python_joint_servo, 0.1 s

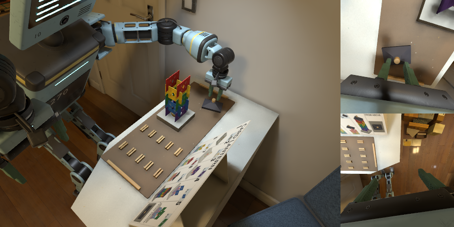R joints 158 60 -89 105 -62 115 -129, 422 -329 342, 0 0 -100, 0 -100 0, 110. L joints 124 38 -96 58 94 -87 -83, 655 355 77, 0 0 -100, -97 22 0, 34. Torso joints 339. Base. Camera 782 -450 757, -28 64 -72, 90 43 3
right.servo_j([2.754, 1.043, -1.555, 1.826, -1.088, 2.015, -2.245])
right.gripper.move(0.110)
left.servo_j([2.161, 0.662, -1.671, 1.019, 1.635, -1.519, -1.443])
left.gripper.move(0.034)
torso.move(0.339)
base.move(0.000, 0.000, 0.000)

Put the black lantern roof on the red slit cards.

left.servo_j([2.136, 0.661, -1.669, 1.015, 1.626, -1.497, -1.444])
